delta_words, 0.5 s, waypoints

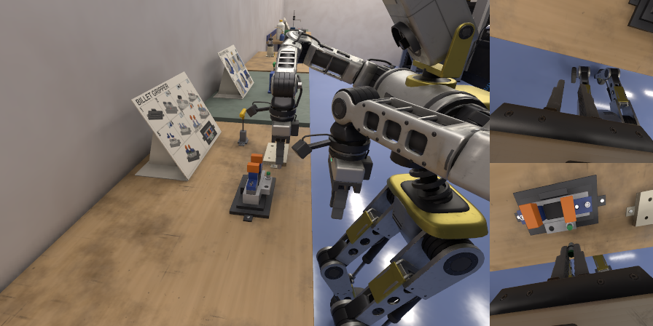R 99 383 727, 0 100 1, 14 -1 99, 10. L 183 355 465, 0 100 0, 18 0 98, 26. Base. Camera 507, 0 48 88, 100 0 0

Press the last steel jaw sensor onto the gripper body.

R left 39 down 35 near 35 ccw 5 close 10 L right 0 tipaway 0 B501500500
